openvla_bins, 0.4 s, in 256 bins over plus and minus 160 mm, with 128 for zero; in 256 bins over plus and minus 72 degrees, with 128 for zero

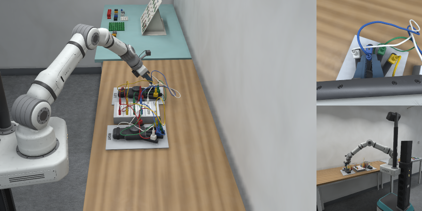R -47 -139 2110, 50 58 64, 44 46 -77, 11. Base. Camera 1051, 1 -86 -51

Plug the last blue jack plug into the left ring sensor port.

142 127 136 128 128 128 1 128 128 128
